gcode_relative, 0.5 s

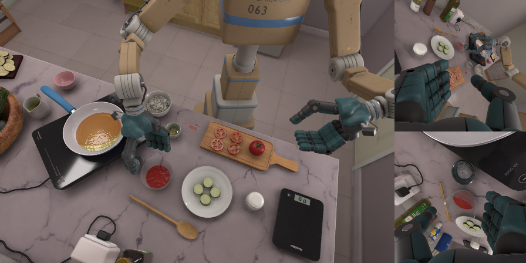R 581 -482 121, 50 9 -86, -77 52 -38, 119, tips 0 -74 180, 43 71 184, 14 71 184, -14 71 184, -43 71 184. L 574 39 274, 3 -87 -50, -58 -42 70, 52, tips 0 40 180, 43 -38 183, 14 -38 183, -14 -38 183, -43 -38 183. Camera 897 -348 879, -47 7 -88, 6 100 5

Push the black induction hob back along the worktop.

T1 G91 G1 X0.2 Y-2.6 Z-30.4 A0.0 B0.0 C0.0 S120.0
T2 G91 G1 X0.0 Y0.0 Z0.0 A0.0 B0.0 C0.0 S52.4
